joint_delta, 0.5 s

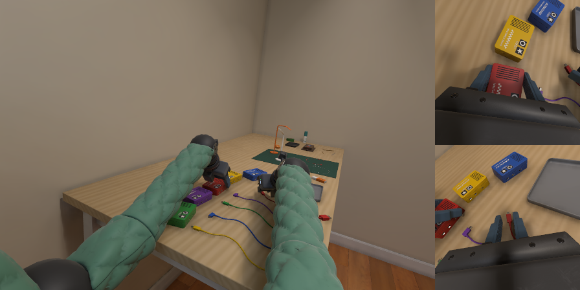R joints 50 -8 -17 47 35 -49 145, 1109 111 26, 58 55 -60, 69 -72 -1, 24. L joints 39 -10 17 73 -13 -67 -8, 1055 271 22, 65 6 -75, 10 -100 1, 63. Torso joints 730. Camera 346 -148 360, 83 51 -23, 54 -83 9

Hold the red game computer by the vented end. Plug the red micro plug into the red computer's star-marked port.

R507495503474506516485500 L500500500500501499500490
